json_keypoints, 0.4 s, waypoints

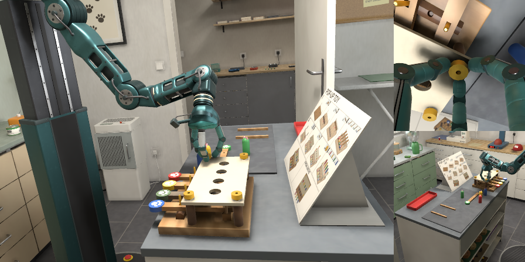R 538 72 110, 1 1 -100, -32 95 1, 27, tips 0 -22 152, 19 11 151, -18 10 152. Base. Camera 1058 -725 466, -55 79 -28, 83 54 -10
{"arm": {"points": [537.2, 70.5, 229.8, 545.6, 49.7, 109.6, 530.4, 94.2, 110.1], "thumb": [0.0, -22.4, 151.8], "index": [19.4, 11.2, 151.2], "middle": [-18.0, 10.4, 151.6]}, "base": [0.0, 0.0, 0.000]}

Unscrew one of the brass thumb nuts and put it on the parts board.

{"arm": {"points": [537.5, 70.9, 230.4, 538.4, 51.7, 110.3, 537.7, 90.5, 110.4], "thumb": [0.0, -16.7, 150.6], "index": [14.8, 8.0, 150.1], "middle": [-11.5, 6.5, 149.6]}, "base": [-0.1, 0.0, 0.000]}
